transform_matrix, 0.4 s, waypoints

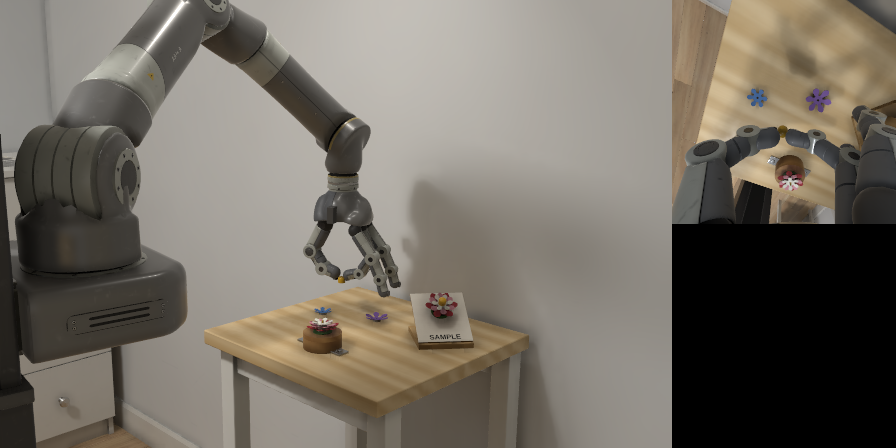R 641 251 89, 1 1 -100, 52 -85 -1, 6, tips 0 -17 158, 30 98 175, 0 12 160, -30 95 176. Base. Camera -236 -923 500, 58 79 -20, 81 -59 0
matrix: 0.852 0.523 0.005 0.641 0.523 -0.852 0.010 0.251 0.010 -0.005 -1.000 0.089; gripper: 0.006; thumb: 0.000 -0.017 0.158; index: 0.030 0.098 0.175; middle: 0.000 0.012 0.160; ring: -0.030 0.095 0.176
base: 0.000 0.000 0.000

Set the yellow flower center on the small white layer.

matrix: 0.875 0.485 0.003 0.565 0.485 -0.875 0.001 0.187 0.003 0.001 -1.000 0.092; gripper: 0.000; thumb: 0.000 -0.012 0.156; index: 0.030 0.095 0.176; middle: 0.000 0.005 0.156
